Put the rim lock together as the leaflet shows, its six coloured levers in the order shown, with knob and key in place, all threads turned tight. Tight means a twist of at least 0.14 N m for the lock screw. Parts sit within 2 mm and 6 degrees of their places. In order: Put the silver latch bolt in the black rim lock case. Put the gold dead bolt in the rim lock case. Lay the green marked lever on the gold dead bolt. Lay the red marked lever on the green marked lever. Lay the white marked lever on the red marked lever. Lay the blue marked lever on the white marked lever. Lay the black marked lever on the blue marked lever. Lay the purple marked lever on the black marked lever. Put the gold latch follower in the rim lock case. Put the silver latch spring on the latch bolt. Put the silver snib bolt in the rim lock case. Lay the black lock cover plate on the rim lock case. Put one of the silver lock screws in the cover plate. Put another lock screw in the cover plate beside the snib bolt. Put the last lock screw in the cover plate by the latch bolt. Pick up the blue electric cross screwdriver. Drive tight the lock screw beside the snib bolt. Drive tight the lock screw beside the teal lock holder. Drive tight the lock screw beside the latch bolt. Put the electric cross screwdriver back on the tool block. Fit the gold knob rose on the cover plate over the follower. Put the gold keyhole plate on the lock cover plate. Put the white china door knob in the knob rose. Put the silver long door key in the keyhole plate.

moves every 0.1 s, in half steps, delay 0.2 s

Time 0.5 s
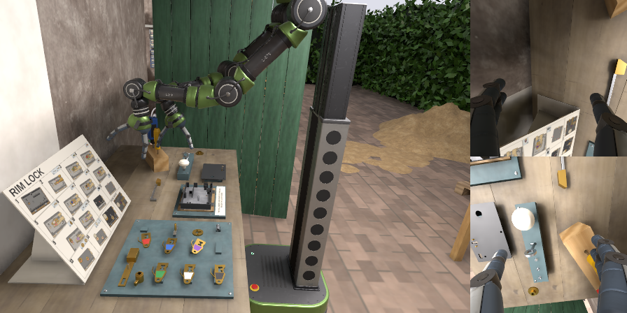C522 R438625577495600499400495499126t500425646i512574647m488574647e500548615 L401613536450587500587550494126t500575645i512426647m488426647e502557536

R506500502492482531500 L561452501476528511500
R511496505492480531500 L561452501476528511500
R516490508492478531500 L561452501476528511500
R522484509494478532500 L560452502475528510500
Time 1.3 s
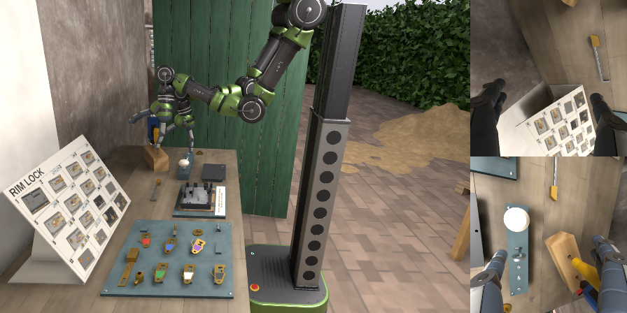C522 R441623577463591485411460480126t500425646i512574647m488574647e524567625 L420597536439579496571553453126t500575645i512426647m488426647e525570539

R547446527497480531500 L561466479475526498500
R550440529499480532500 L562474466475526494500
R555434533499480532500 L564480455477526488500
R560428536501480532500 L564482448479526484500
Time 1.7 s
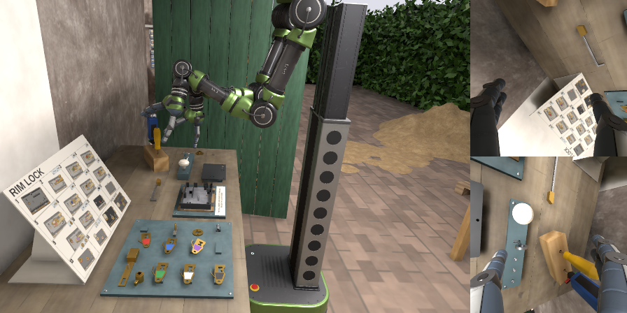C522 R447615581448583477423444470126t500425646i512574647m488574647e538573632 L430590534436577495561546435126t500575645i512426647m488426647e535574538

R564424538501482532500 L565484442481526481500
R564422538502482530500 L566484440482528479500
R561424541502484527500 L569484440483528478500
R556430542507484523500 L570484438484528476500
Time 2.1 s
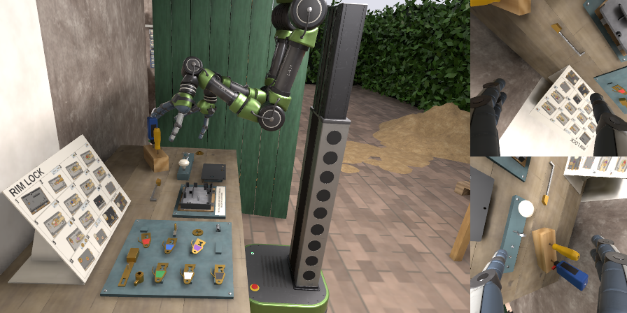C522 R457602587437572471439431462126t500425646i512574647m488574647e553577641 L441587525443582495553532421126t500575645i512426647m488426647e542575536

R547446549513482517500 L575484434486526477500
R536462551519480512500 L578484429486526477500
R529478559525478506500 L583482425487526475500
R525486561527478503500 L587480422490526475500
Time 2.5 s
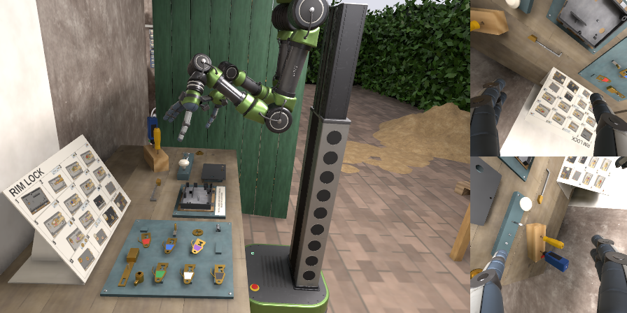C522 R466591594431565467453426452126t500425646i512574647m488574647e563577647 L453585513453588496542519411126t500575645i512426647m488426647e547576534

R524488567529476502500 L591480420491526473500
R525490573529476502500 L593480417493526474500
R527490576529476502500 L597480414494524472500
R529488582529478499500 L598480413497520472500
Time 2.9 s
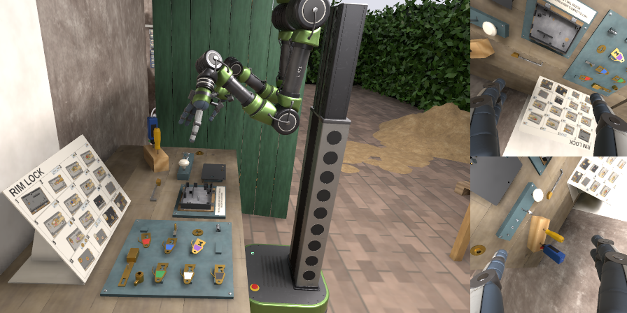C522 R470588605435568468462434435126t500425646i512574647m488574647e569577649 L468582500466594498529508405126t500575645i512426647m488426647e552577533

R528488586530478498500 L598480413497516472500
R530488590530478493500 L598480413498514473500
R530486595530478490500 L594480415498512473500
R533486601527478487500 L592480418500508474500
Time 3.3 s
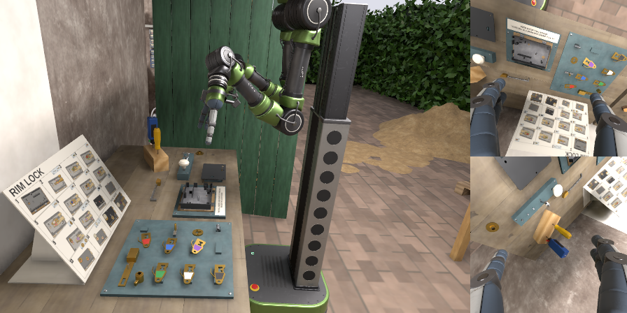C522 R475587619439574471472446420126t500425646i512574647m488574647e575576651 L485579485482598499518502402126t500575645i512426647m488426647e553577531

R536484608525480483500 L579482432501506477500
R538484612524480480500 L561486449502502482500
R539484617524482477500 L539492468500500488500
R539484622522484476500
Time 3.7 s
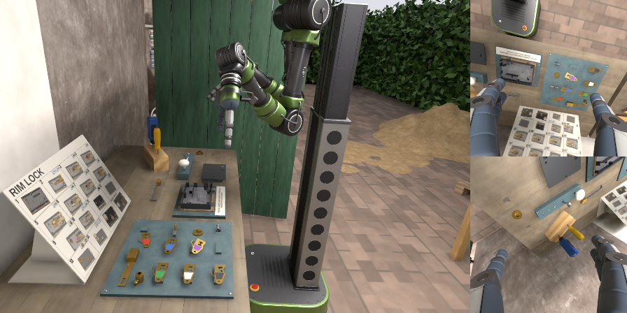C522 R481584637450583476480461410126t500425646i512574647m488574647e578575648 L500576471496600500513501401126t500575645i512426647m488426647e551576528

R540484624519486477500 L508498495
R540484624517490477500
R540482624517492477500
R541482626515494476500
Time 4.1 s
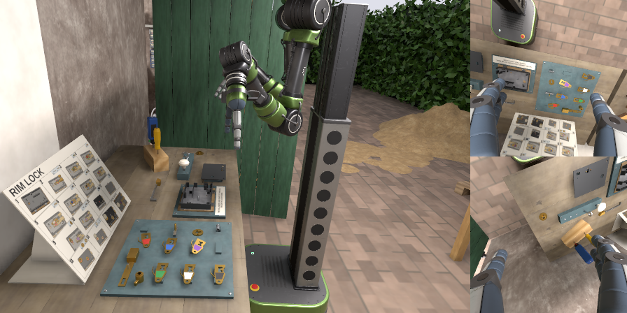C522 R487582657464591482485475404126t500425646i512574647m488574647e574576644 L504575468500600500513500401126t500575645i512426647m488426647e551576527

R541482626515494476500
R540484624515496476500
R540484624515498476500
R540484624513500475500
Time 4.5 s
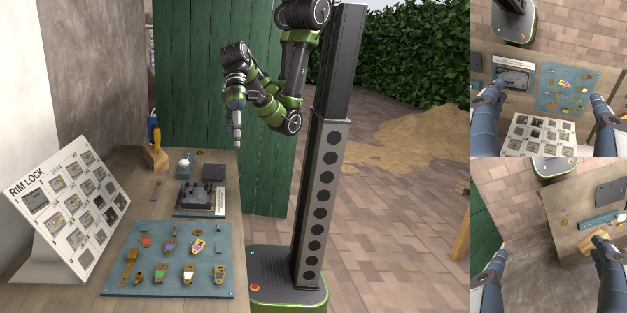C522 R495579679477597488486485402126t500425646i512574647m488574647e565577643 L503575468500600500514500401126t500575645i512426647m488426647e551576527

R540484624513500475500
R538484619512500477500
R531486600510500480500
R525490577510500485500
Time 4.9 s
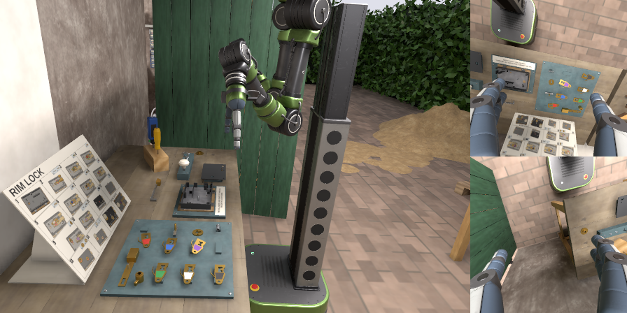C522 R501577700492600495486494401126t500425646i512574647m488574647e556577649 L503575468500600500514500401126t500575645i512426647m488426647e551576527

R515494547
hold
hold
R502498501
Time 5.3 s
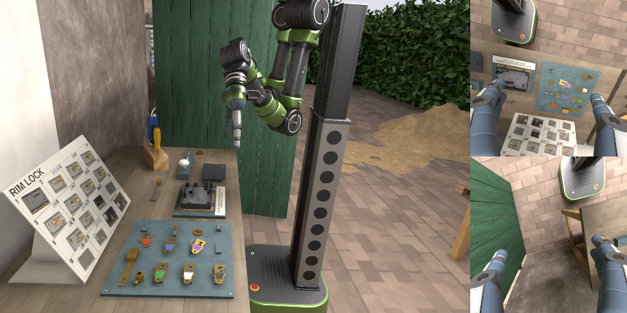C522 R505575712500600499485499401126t500425646i512574647m488574647e552576653 L503575468500600500514500401126t500575645i512426647m488426647e551576527

hold
hold
hold
hold
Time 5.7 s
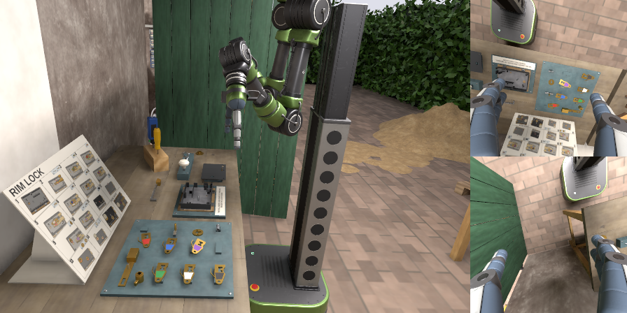C522 R505575713500600500485500401126t500425646i512574647m488574647e552576653 L503575468500600500514500401126t500575645i512426647m488426647e551576527

R504500500
L504498500
hold
hold
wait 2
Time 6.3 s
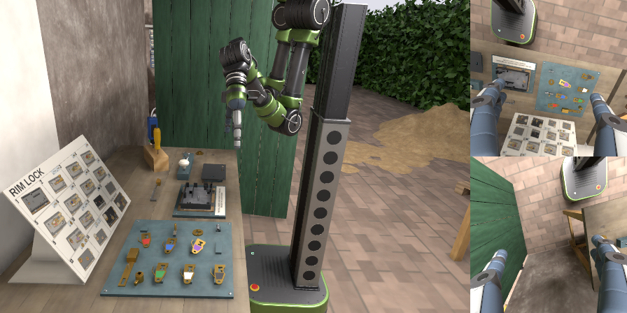C522 R506575713500600500485500401126t500425646i512574647m488574647e552576653 L504575468500600500514500401126t500575645i512426647m488426647e551576527

B499504495
B495516484
B490531469
B487543456
B485551448
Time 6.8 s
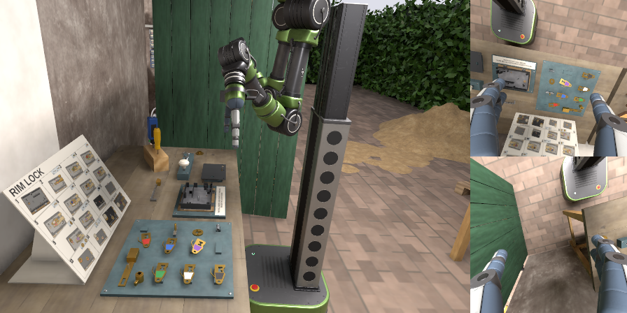C522 R510576713500600499482499402126t500425646i512574647m488574647e557576648 L501574468500600499510499401126t500575645i512426647m488426647e550576522

B484554446
B485550449
B488541458
B492528470
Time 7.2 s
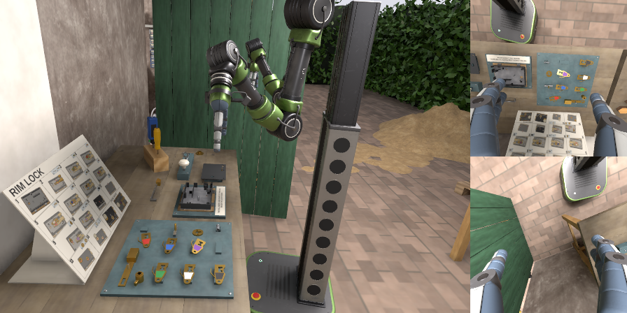C522 R537574697500600500467500405126t500425646i512574647m488574647e572576629 L490575457500600501495501400126t500575645i512426647m488426647e546576505

B496513486
hold
hold
R503500503
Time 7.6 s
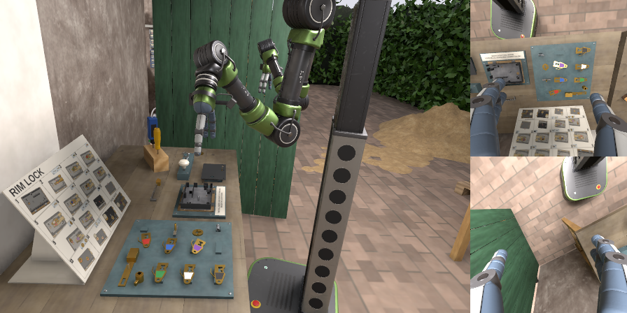C522 R547575690500600500461500408126t500425646i512574647m488574647e576576622 L482575454500600500488500401126t500575645i512426647m488426647e543576500

hold
hold
hold
hold
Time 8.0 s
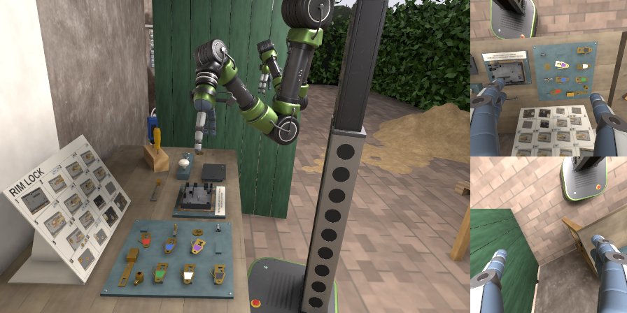C522 R547575692500600500461500408126t500425646i512574647m488574647e576576622 L483575456500600500488500401126t500575645i512426647m488426647e543576500

hold
hold
hold
hold
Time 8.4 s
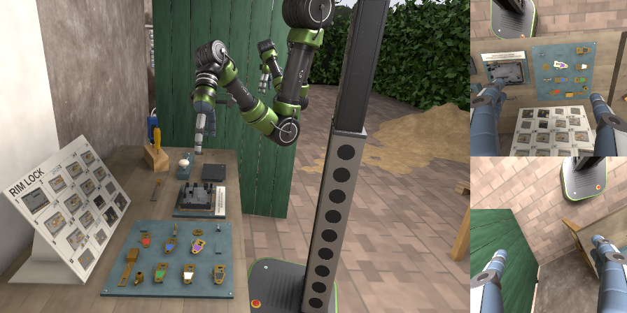C522 R546575691500600500461500408126t500425646i512574647m488574647e576576622 L482575455500600500488500401126t500575645i512426647m488426647e543576500

hold
L499506504500504500500t500493500i500507500m500507500
L491512514500506500500t500488500i500512500m500512500
L482522530500514500500t500488500i500512500m500512500
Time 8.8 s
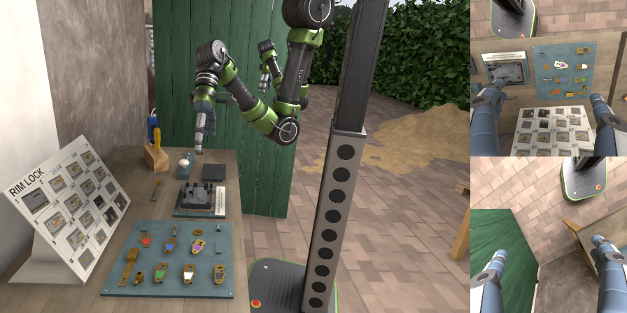C522 R547575691500600500461500408126t500425646i512574647m488574647e576576622 L483575455500600500488500401126t500575645i512426647m488426647e543576500

L476530543500518500500t500489500i500511500m500511500
L470538554500524500500t500489500i500511500m500511500
L469542557500526500500t500489500i500511500m500511500
L467544559500526500500t500489500i500511500m500511500
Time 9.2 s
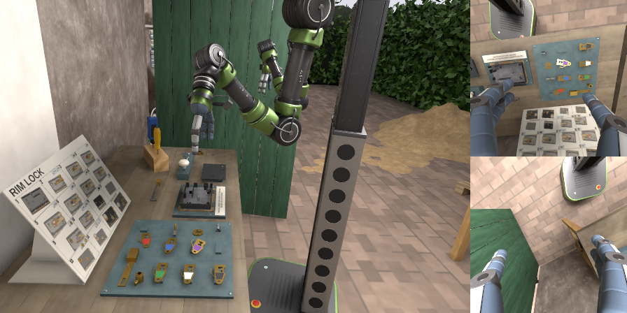C522 R547575691500600500461500408126t500425646i512574647m488574647e576576622 L479579460500600500480500402102t500560646i512441647m488441647e546577502

L466546561502526501500t500489500i500511500m500511500
L464546560502526501500t500489500i500511500m500511500
L464546560502526501500t500489500i500511500m500511500
L465546558502526501500t500489500i500512500m500512500
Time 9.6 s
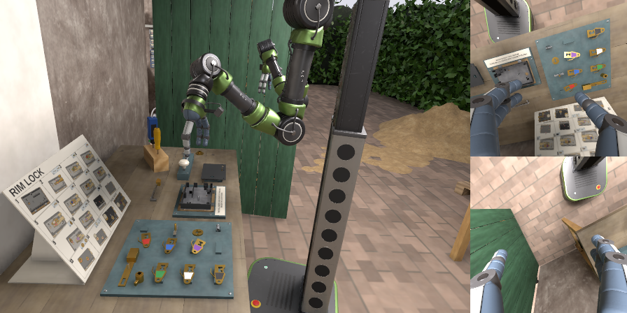C522 R547575691500600500461500408126t500425646i512574647m488574647e576576622 L473587471501600500465500406076t500547646i512454647m488454647e550577504

L467544559502526501500t500488500i500512500m500512500
L465544558500528500500t500488500i500512500m500512500
L464544560500528500500
L464546560500526500500t500491497i500507498m500507498
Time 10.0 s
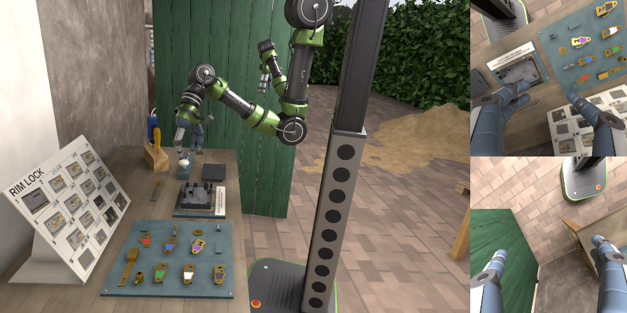C522 R547575691500600500461500408126t500425646i512574647m488574647e576576622 L467595481501600500451501413049t500534646i512467647m488467647e552577505

L465544558502526501500t500496500i500504500m500504500
L465544558502526501500t500493498i500505499m500505499
L467544559502526501500t500483495i500513497m500513497
L466546561502526501500t500497499i500503499m500503499
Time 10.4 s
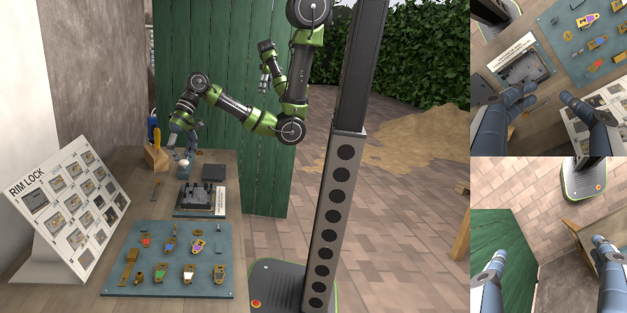C522 R547575691500600500461500408126t500425646i512574647m488574647e576576622 L460603492502600500437501422032t500525645i512475646m488475646e551577505

L467546559502526501500t500490497i500509498m500509498
L465544558502528501500t500509503i500495502m500495502
L465544558502528501500
L464544560502528501500t500509503
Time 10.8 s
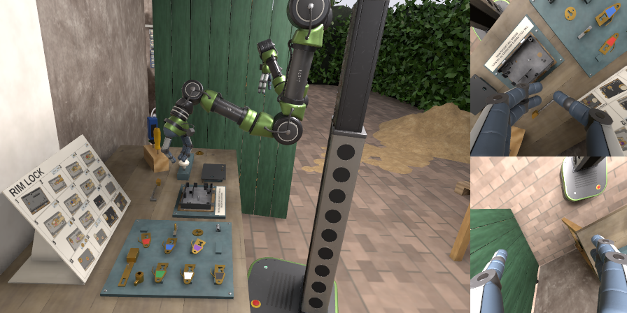C522 R547575691500600500461500408126t500425646i512574647m488574647e576576622 L454611502502600500426502433014t500515642i512483644m488484644e549577506

L465546558502526501500
L464544560502526501500
L464544560502526501500
L467544559500526500500
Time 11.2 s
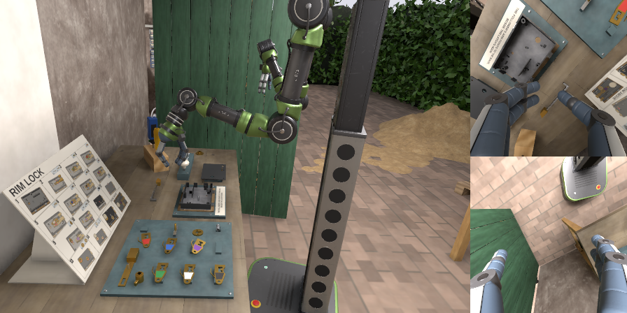C522 R547575691500600500461500408126t500425646i512574647m488574647e576576622 L447619512502600500416502446028t500523645i512478646m488478646e544576507

L465544558502526501500
L467544559502526501500
L465544558502526501500
L465544558502526501500
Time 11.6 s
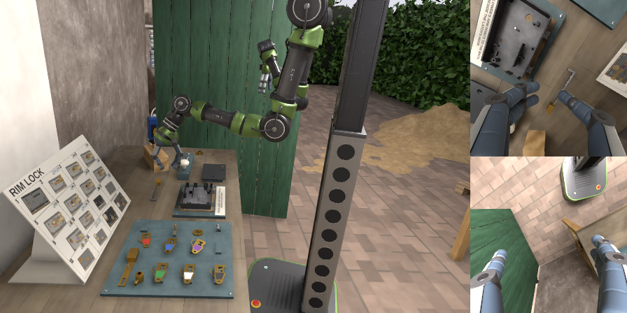C522 R547575691500600500461500408126t500425646i512574647m488574647e576576622 L441627523503600500408503460028t500523645i512478646m488478646e538576509

L464544560502526501500
L465544558502528501500
L467544559502526501500
L469544553502524501500
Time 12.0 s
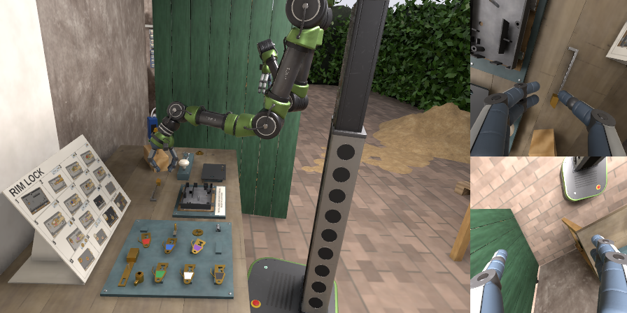C522 R547575691500600500461500408126t500425646i512574647m488574647e576576622 L434635533503600500403503475028t500523645i512478646m488478646e531574512

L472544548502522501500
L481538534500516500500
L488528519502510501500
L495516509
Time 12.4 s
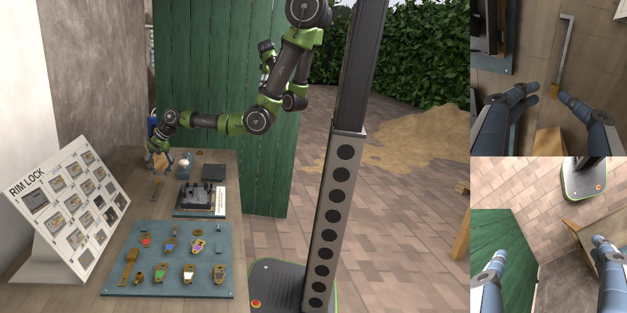C522 R547575691500600500461500408126t500425646i512574647m488574647e576576622 L429643542504600500401504489028t500523645i512478646m488478646e524571516

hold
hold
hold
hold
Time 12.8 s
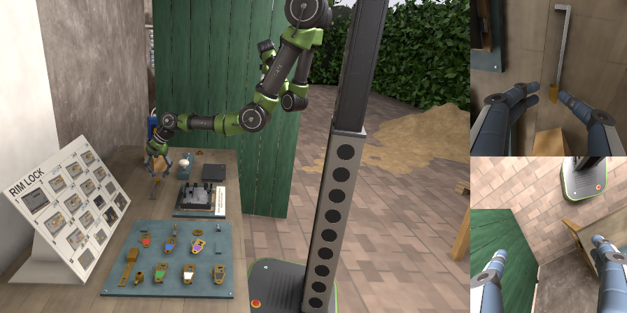C522 R547575691500600500461500408126t500425646i512574647m488574647e576576622 L428646544503600501400503492028t500523645i512478646m488478646e523571517

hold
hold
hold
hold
